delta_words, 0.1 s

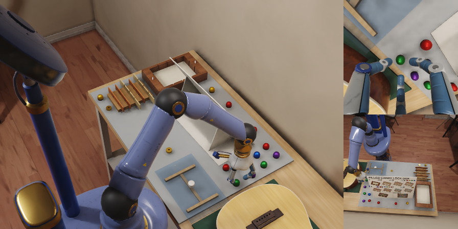R 250 1375 950, 0 100 1, 61 0 79, 44, tips 0 -30 147, 26 15 147, -26 15 147. Base. Camera 1441, 0 73 68, 100 0 0

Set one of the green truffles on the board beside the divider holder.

R right 1 down 23 near 1 tipaway 0 close 11t500505500i495497500m505497500 B500500500
